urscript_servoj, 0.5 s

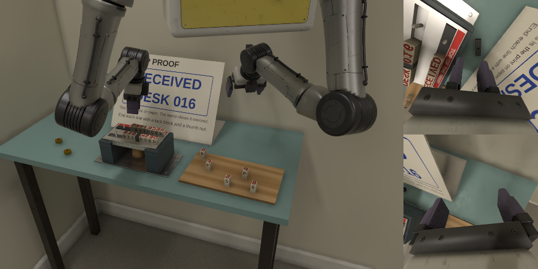R joints -34 1 -24 134 -24 -69 20, 262 -120 961, 58 0 -82, 0 -100 0, 94. L joints -7 22 -19 115 11 -102 -75, 325 252 897, 2 13 -99, 99 -17 -1, 29. Torso joints 536. Base. Camera -754 218 1422, 84 -16 -52, -19 -98 0
servoj([-0.5857, 0.0251, -0.4245, 2.3313, -0.4171, -1.1956, 0.3509]) # right
rq_move(0) # right
servoj([-0.1247, 0.3851, -0.3373, 2.0071, 0.1941, -1.7831, -1.3070]) # left
rq_move(177) # left
set_torso([0.536])
set_base([0.000, 0.000, 0.0000])

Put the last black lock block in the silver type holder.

servoj([-0.5856, 0.0256, -0.4243, 2.3322, -0.4157, -1.1965, 0.3503]) # right
servoj([-0.0396, 0.2472, -0.3949, 1.6458, 0.0270, -1.6071, -1.1296]) # left
